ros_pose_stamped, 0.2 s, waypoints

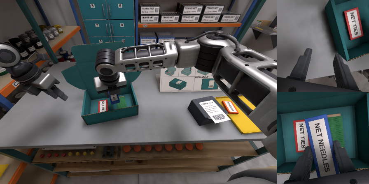R 493 0 132, 34 3 -94, 10 -99 0, 38. L 502 211 161, 14 -20 -97, -53 -84 9, 40. Base. Head -15 45. Camera 119 -21 497, 68 -18 -71, -26 -97 0
right_pose: {position: {x: 0.4928, y: -0.0005, z: 0.1320}, orientation: {x: -0.984, y: -0.050, z: -0.172, w: 0.008}}
right_gripper: {position: 0.0378}
left_pose: {position: {x: 0.5023, y: 0.2109, z: 0.1614}, orientation: {x: 0.955, y: -0.270, z: 0.094, w: 0.076}}
left_gripper: {position: 0.0400}
base: {forward: 0.0000, left: 0.0000, turn_left: 0.000}
head: {pan: -0.260, tilt: 0.784}

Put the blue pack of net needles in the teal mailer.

right_pose: {position: {x: 0.5113, y: 0.0499, z: 0.1220}, orientation: {x: -0.985, y: -0.003, z: -0.172, w: 0.000}}
right_gripper: {position: 0.0280}
left_pose: {position: {x: 0.5023, y: 0.2109, z: 0.1612}, orientation: {x: 0.955, y: -0.270, z: 0.094, w: 0.076}}
base: {forward: 0.0000, left: -0.0001, turn_left: 0.000}
